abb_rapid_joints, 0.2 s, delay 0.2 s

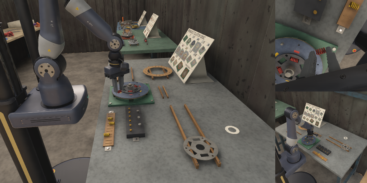R joints -1 18 120 0 43 -127, 347 7 98, 0 0 -100, -78 -63 0, 24. Torso joints 538. Base. Camera 386 -814 498, 6 89 -46, 100 -8 -3
MoveAbsJ [-1.3,17.7,119.7,0.0,42.7,-127.4], vmax, fine, tool0;
g_MoveTo 24.2;
Set_torso [537.8];
Set_base [0.0,0.0,0.0];

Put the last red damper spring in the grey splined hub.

MoveAbsJ [-18.2,21.9,113.8,0.8,44.4,-125.2], vmax, fine, tool0;
g_MoveTo 20.2;
Set_base [0.1,0.0,0.0];
